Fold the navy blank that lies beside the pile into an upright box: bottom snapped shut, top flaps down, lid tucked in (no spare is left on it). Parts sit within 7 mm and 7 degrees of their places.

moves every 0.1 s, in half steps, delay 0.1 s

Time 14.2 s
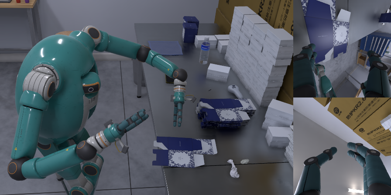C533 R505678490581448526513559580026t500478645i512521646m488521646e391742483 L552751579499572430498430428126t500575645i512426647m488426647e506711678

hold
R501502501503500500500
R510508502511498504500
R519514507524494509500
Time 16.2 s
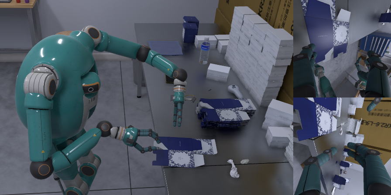C533 R519755540594534497534406509026t500478645i512521646m488521646e408751494 L552751579499572430498430428126t500575645i512426647m488426647e506711678

R474538531519506518500e510502502
R483522517511504509500e506500500
R494510505e503500500
hold
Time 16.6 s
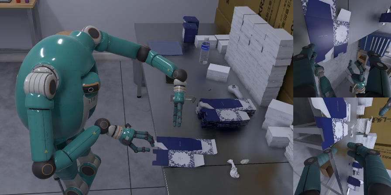C533 R515760545591542497542409498026t500478645i512521646m488521646e410751495 L552751579499572430498430428126t500575645i512426647m488426647e506711678

hold
hold
R497528497500500494500 L499508499
R498558494499500487500 L497518497
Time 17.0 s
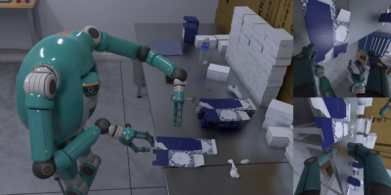C533 R516762544591540497540409498026t500478645i512521646m488521646e408752495 L552751579499572430498430428126t500575645i512426647m488426647e506711678

R493576493498498483500 L496524498
R495576494500498482500 L496520498
R503568495500500484500e467516535 L497520497
R517552495498500489500e492514531 L497520497
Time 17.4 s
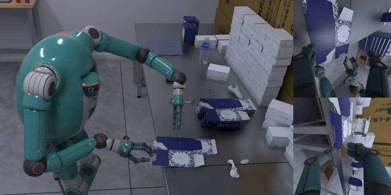C533 R515778543596529497529404499026t500478645i512521646m488521646e398755502 L551756578499572430498430428126t500575645i512426647m488426647e505714677

R534528496 L497522497
R543506497t500503500i500497500m500497500 L496522498
R541492498t500502500i500499500m500499500 L496522498
R534486499t500506498i500495499m500495499 L497520497
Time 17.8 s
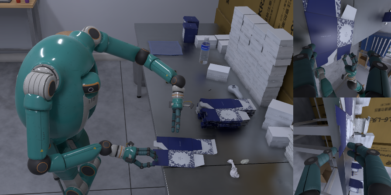C533 R523781543596526497526404500023t500480645i512519646m488519646e403757505 L550761578499572430498430428126t500575645i512426647m488426647e504716676

R520488498500500500500t500504500i500496500m500496500 L497520497
R507492499t500503501 L497520497
Rt500499501i500501501m500501501 L497512500
Rt500505498i500495499m500495499
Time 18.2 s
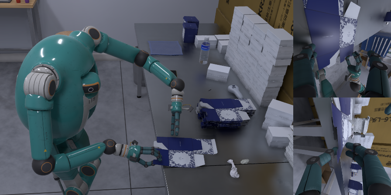C533 R526779543596526497526404500016t500483645i512516646m488516646e406756504 L550765577499572430498430428126t500575645i512426647m488426647e503718676

R500500500t500501500i500498500m500498500 L500500500
Rt500504499i500497499m500497499
Rt500500502i500498501m500498501
Rt500503501i500497501m500497501
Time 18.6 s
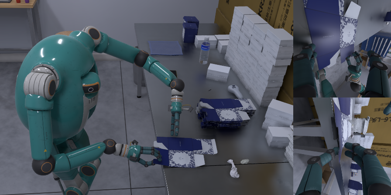C533 R526779543596526498526404500010t500486645i512513646m488513646e406756504 L550765577499572431498431428126t500575645i512426647m488426647e503718676

Rt500503501i500496501m500496501
Rt500505500i500495500m500495500
Rt500505500i500494500m500494500
R500498500t500506500i500494500m500494500
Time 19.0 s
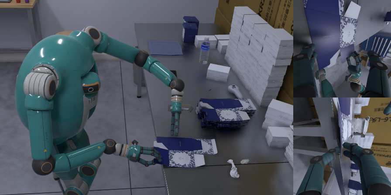C533 R526779543596526497526404500001t500491646i512508647m488508647e406756504 L550765577499572431498430428126t500575645i512426647m488426647e503718676

R499486501t500505498i500496498m500496498 L497500500
R496470504t500510495i500492496m500492496 L494500500
R488460508t500516491i500488494m500489494e501492483 L487500501
R482456513t500515492e498492483 L480500502
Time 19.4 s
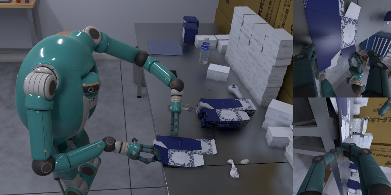C533 R525773543596526497526404500000t500493645i512506646m488506646e406755502 L548765577499572431498431428126t500575645i512426647m488426647e503718676

R478456517i500488494m500488494 L477500501
R477458523 L477500501
R477462526m500488495 L476500500
R477464531 L474500501
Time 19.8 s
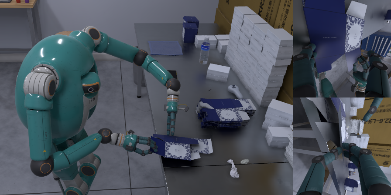C533 R520764548596526497526404500000t500493645i512506646m488506646e405755502 L543765577499572431498431428126t500575645i512426647m488426646e502718679

R477466534 L474500501
R478470538 L477498501
R485474540 L484500500
R492478542e514510525 L490500501
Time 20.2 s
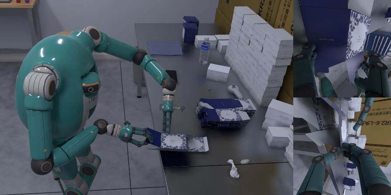C533 R515758555596527497527404500000t500493645i512506646m488506646e405757507 L539765578499572431498431428126t500575645i512426647m488425646e500718682

R497482542 L494502502
R500488543 L498502504
R502494538 L500500503
R502496533 L500500503
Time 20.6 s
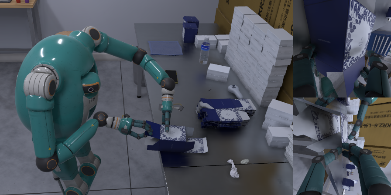C533 R515755564596526497526403500000t500493645i512506646m488506646e408759514 L538765578499572431498431428126t500575645i512426646m488425646e500718683

R503498524
R502500517 L501500501m500502500
R501502510500498500500
L500500500m500501500
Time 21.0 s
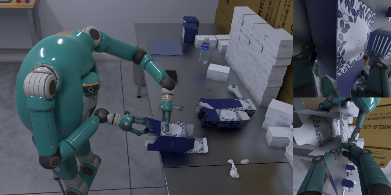C533 R515754568597526498526403500000t500493645i512506646m488506646e409760517 L538765579499572431498431428126t500575645i512426646m488426646e500718683

hold
Lm500500501
L500498500501500501500m500500501
L503492495514502501500
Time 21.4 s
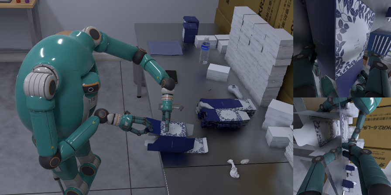C533 R515754568597526498526403500000t500493645i512506646m488506646e409760517 L538765579499572431499431428126t500575645i512426646m488426647e500718683

R499500499 L509486489526502499500
L512480487533502498500
L515480487536502498500
L518482487536500498500
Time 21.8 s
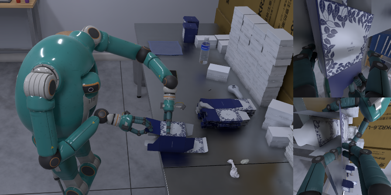C533 R515754568597526498526403500000t500493645i512506646m488506646e409760517 L540761577498586448497448414126t500575645i512426646m488426647e508710674

L519488488537500499500
L518496490535500501500
L518500490534500499500
L516504491536500498500
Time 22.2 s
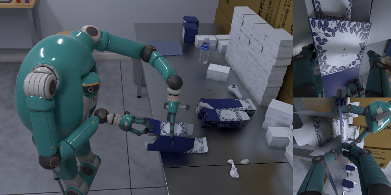C533 R515754568597526498526403500000t500493645i512506646m488506646e409760517 L544760575499596472497472404126t500575645i512426646m488426647e513702659

L515506492536500498500
L507516493533500498500
Rt500511494i500491496m500491496 L500524494530502498500
Rt500504499i500497499m500497499 L500522497520502498500
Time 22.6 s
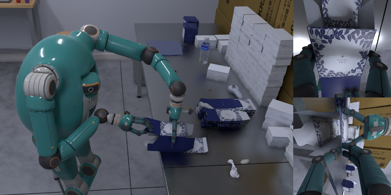C533 R515754568597526498526403500000t500493645i512506646m488506646e409760517 L546763574500600497497497400126t500575645i512426646m488426647e514698643

Rt500499500i500501500m500501500 L501516499507500499500
Rt500498500i500502500m500502500 L499512501m500501500
Rt500497500i500503500m500503500 L499510501
Rt500496500i500504500m500504500 Lt500498501
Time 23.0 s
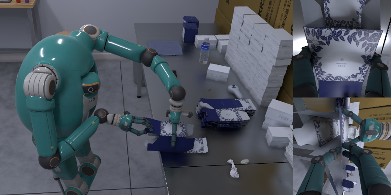C533 R515755568596526498526403500001t500490646i512508647m488508646e409760517 L546765574500600500497500400126t500577645i512425646m488425646e514698640

Rt500494500i500506500m500507500 Li500502501
Lt500497501m500502501
Ri500504500 Lt500496502m500503501
Li500503501
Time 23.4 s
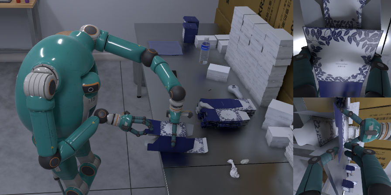C533 R515755568596526498526404500012t500485646i512514646m488514646e409760517 L546765574500600500497500400126t500576645i512424646m488425646e514698640

R501502499t500497500i500503500m500503500
R501514499i500503500 Lt500496502i500504502
R501528499500502500500t500496500i500504500m500504500
R500534497t500497500e493500498 Lt500495502m500503501
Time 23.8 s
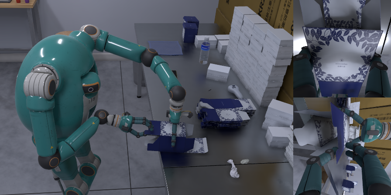C533 R515758568596526497526403500019t500482646i512517647m488517646e408760517 L546765574500600500497500400126t500577645i512424646m488425646e514698640

R500534497t500496500i500504500m500504500
R502532493m500504500 Li500505502
R502530487i500503500 Lt500495502
R500520473t500499500 Li500506502
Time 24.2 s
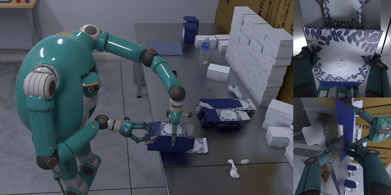C533 R515765567596526497526403500026t500478646i512521647m488521647e406760516 L546765574500600500497500400126t500576645i512425646m488426646e514698640

R499508469 Lm500502502
R500502500 Lt500495502
R503502540 Li500505502
R503500567e519512552
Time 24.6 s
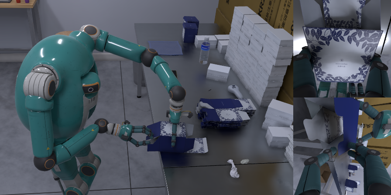C533 R515766567596526497526403500028t500478646i512522647m488522647e405760516 L546765574500600500497500400126t500575645i512426646m488424646e514698640

R504500577e523510560 Lm500505502
R504500580e521508566 Lm500506502
R502500578e519506566
R501502571e516504558 Lm500506502
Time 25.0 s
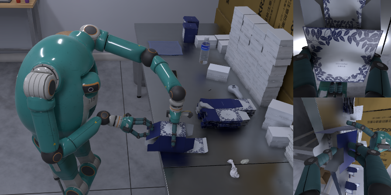C533 R516766583597526497526403500028t500478646i512522647m488522647e410762530 L546765574500600500497500400126t500575645i512426646m488425646e514698640

R502500557t500501500i500499500e514500546
R502498514t500504499i500497499m500497499e506500513
R502496475t500508497i500494498m500494498e497500481 Li500504502
R500498452t500511496i500492498m500491498e491500463
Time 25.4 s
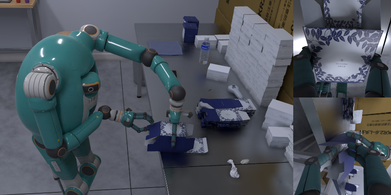C533 R516765588596526497526403500021t500481645i512519646m488519646e411762534 L546765574500600500497500400126t500575645i512426646m488426647e514698640

R499496448t500499501i500501501m500501501e490498458 Lt500495503
R499496450t500500501i500500501m500500501e491496460
R500496457t500506499i500495499m500495499e492496464 Lt500494503
R502498475t500513495i500489497m500490497
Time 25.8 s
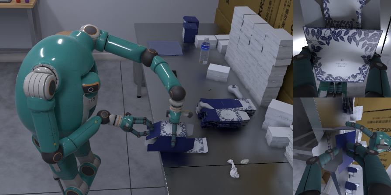C533 R516764577596526497526403500014t500486644i512517646m488516646e409762525 L546765574500600500497500400126t500577645i512425646m488426647e514698640

R501502492t500497502i500501501m500502501 Lt500492503
Rt500492503i500504502m500504502 Lt500492503
R501500499t500490503i500505502m500505502 Lt500492503i500506503
Rt500496501i500502501m500502501
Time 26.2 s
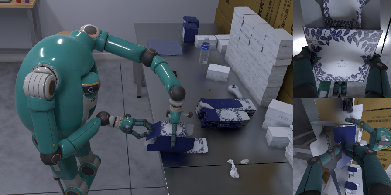C533 R516765576596526497526403500017t500483645i512517647m488516646e409762524 L546765574500600500497500400126t500575645i512425646m488426646e514698640

Lt500493503
hold
Li500508503
R503506500500502500500 L498506504i500509503
R504512499 L500506506
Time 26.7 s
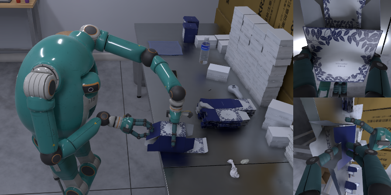C533 R516765576596526497526403499019t500481646i512517647m488517647e409762524 L546765574500600500497500400126t500576645i512425647m488426647e514698641

R510518499500502500500 Lt500492503
R516522497
R521520497
R523516499
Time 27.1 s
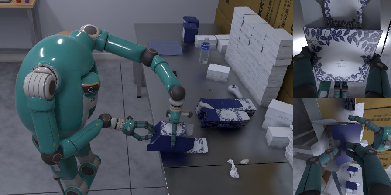C533 R519769576596526496526403499019t500481646i512517647m488517647e410762525 L546765575500600500497500400126t500575646i512426647m488426646e514698641

R521512500
R518510500
R514506498
R511504498 L499506499
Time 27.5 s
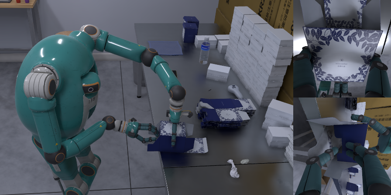C533 R523771576597526496526403499019t500481646i512517647m488517647e413762526 L546765575500600500497500400126t500575646i512426647m488426646e514698641

R510502499
R513502499 L499506499
R514502501
R513500499 L499506499
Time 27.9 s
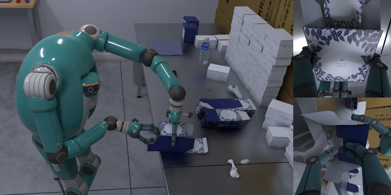C533 R526771576596526496526403499019t500481646i512517647m488517647e415761526 L547765574500600500497500400126t500575646i512426647m488426646e514698640

R513500499 L499506499
R513500499 Lt500494502
hold
hold
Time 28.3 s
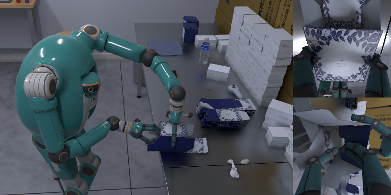C533 R528771576596526496526403499019t500481646i512517647m488517647e417761527 L547765574500600500497500400126t500574645i512426647m488426647e514698640

Lt500495503i500506502
Lm500504502
L499506499
R500500494e503498492 L499506496
R496500490501500501500e499498487 L498506491t500492503
R475502493501502510500e486500491
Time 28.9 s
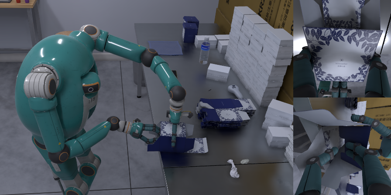C533 R528771575596526496526403499019t500481646i512517647m488517647e417761525 L547765573500600500497500400126t500577645i512426646m488425646e514698639

R449508497500502521500e471504494 L498506494t500492503m500506503
R429510496501500528500e459504490
R420510485502502530500e454502484 Li500505503m500507503
R424508466501502526500 Lm500508503
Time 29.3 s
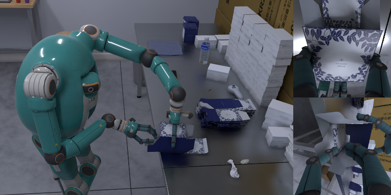C533 R516773573591541496541409498019t500481646i512517647m488517647e409761523 L546765572500600500497500400126t500575646i512426646m488423646e514698639

R434508446501500523500 Lm500509503
R459506427
R485502417501500504500e475480429 L497508497i500508503m500508503
R506500422e493478434 Li500509503
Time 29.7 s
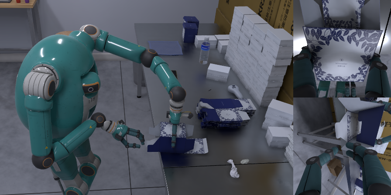C533 R504775560585553496553415497019t500481646i512517647m488517647e400759511 L546765572500600500497500400126t500575646i512424646m488426647e514698638

R524498436e510482451 L499506496
R545498466e532492479 Li500509503
R555500496e551502506
R546500534e550510533 L499506499
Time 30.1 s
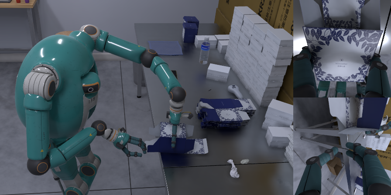C533 R510775550585553496553415497019t500481646i512517647m488517647e406757505 L546765572500600500497500400126t500575646i512426647m488426647e514698638

R526502560e539516551
R517502568e533516559
R517502565e533512556
R527500551
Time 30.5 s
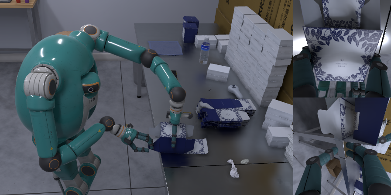C533 R516775562585553496553415497019t500481646i512517647m488517647e414760516 L546765572500600500497500400126t500575645i512427647m488426647e513698638

R535500536 Li500506502
R540500518
R538500504
R524500500 Lm500507502
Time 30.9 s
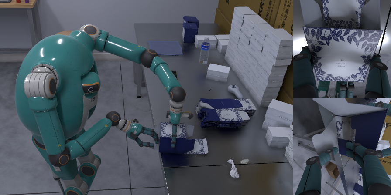C533 R524775569585553496553415497019t500481646i512517647m488517647e421760521 L546765572500600500497500400126t500575645i512427647m488426647e513698638

R508500501
Li500505502
R496500498
R472500501 Lm500505502
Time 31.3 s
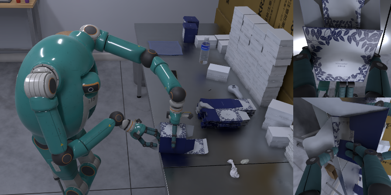C533 R526775569585553496553415497018t500481646i512517647m488515646e421759521 L546765572500600500497500400126t500575646i512427647m488428647e513698638

R444502509 Lt500493502i500504502
R426502525e448510508 L497506500m500504502
R422502542e451510520 Li500505503
R439502564e466508543 Lt500495502
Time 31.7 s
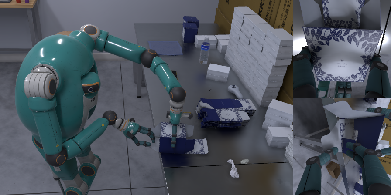C533 R513775572585553496553415497019t500481646i512517647m488517647e411761523 L546765572500600500497500400126t500573646i512426646m488427646e514698638

R461500583e486506563 Lt500496502
R480500592499500501500e505504573
R494504590e518500575 Lt500496502m500504502
R511502581e527496570 Li500508503
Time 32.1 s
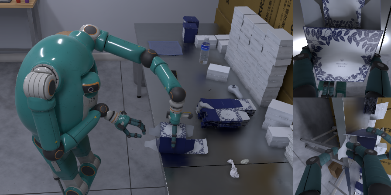C533 R506775590584553496553415497019t500481646i512517647m488517647e411762538 L546765572500600501497501400126t500575645i512424646m488427647e513698638

R526500565e533492559
R545500532e540492534
R557500498e541492507 Lt500494503
R543500462e523498477 Li500507502
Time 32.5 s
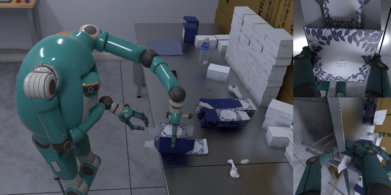C533 R513775601584553495553415498019t500481646i512517647m488517647e419761546 L546765572500600501497501400126t500576645i512426647m488426647e513698638

R524498436e503504455 Lm500504502
R510500427e492506446
R510500430e493504447
R521500442e504498459 Lt500493503
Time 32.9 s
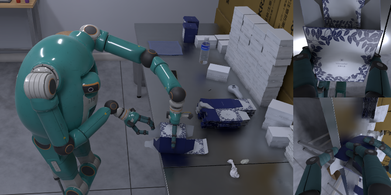C533 R518775588584554496553416498019t500481646i512517647m488517647e419761535 L546765572500600500497500400126t500576645i512427647m488425646e513698638

R532500458e516496473 Lm500506502
R538500477e525494489 Lt500492503
R536502489e527494497 Li500505502m500506502
R524498497 Lm500506502
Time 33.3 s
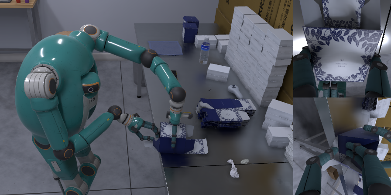C533 R524775580584554496554416498019t500481646i512517647m488517647e423760532 L546765572500600500497500400126t500575645i512427647m488426646e513698638

hold
Ri500502500
R497500503
R475500508i500503501 Li500505502
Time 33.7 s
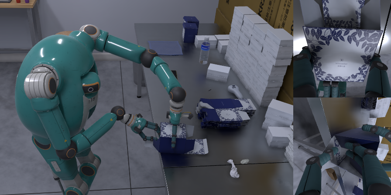C533 R526775580584553496553415498018t500481646i512515646m488517647e424760532 L546765572500600500497500400126t500575646i512427647m488427647e513698638

R452498515t500499500i500505501m500502500
R443498526500500503500
R445502535501502504500t500496500i500504500m500504500 Lt500494503
R460516530501502507500e481504517 Li500504503
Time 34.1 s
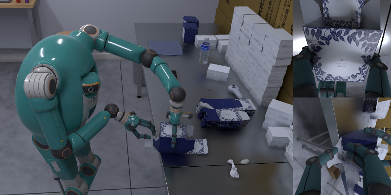C533 R515774585584555496555416497023t500480646i512520647m488519647e416762535 L546765572500600500497500400126t500575646i512426646m488426647e513698638

R474532515499500508500 Lt500494503
R487532485501500507500i500501500 Lm500504502
R493522458501500504500 Li500508503
R496510445 Lt500492503i500510503
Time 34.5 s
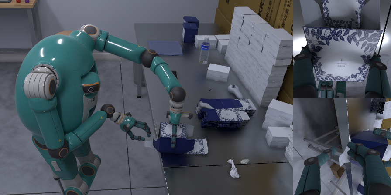C533 R511780583581559496559419497027t500477646i512521647m488521647e413762533 L546765572500600500497500400126t500577645i512423646m488426646e513698638

R498502443
R499498463 Lt500492503i500509503
R499498487
Lm500506503
